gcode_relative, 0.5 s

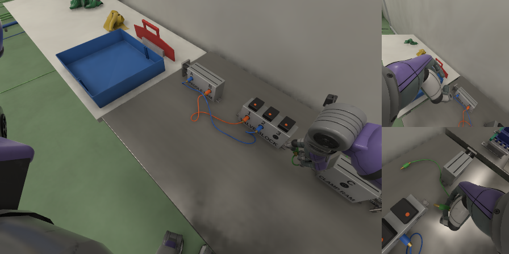R 406 -222 90, 32 35 -88, -19 -89 -43, 2, tips 18 34 106, 18 58 108, 7 45 63, -10 43 56. L 473 313 424, 40 -58 -71, -82 -57 0, 14, tips 17 -27 106, 17 -68 108, 7 -44 75, -10 -40 66. Base. Head 16 57. Camera 110 19 565, 52 15 -84, 28 -96 0

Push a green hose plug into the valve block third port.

T1 G91 G1 X5.1 Y56.2 Z-38.9 A1.9 B-5.4 C-17.1 S0.0
T1 M100 (thumb) 0.0 -2.5 1.1
T1 M100 (index) 0.0 2.0 1.0
T1 M100 (middle) 0.0 0.0 -0.9
T2 G91 G1 X0.0 Y0.0 Z0.0 A0.0 B0.0 C0.0 S14.6
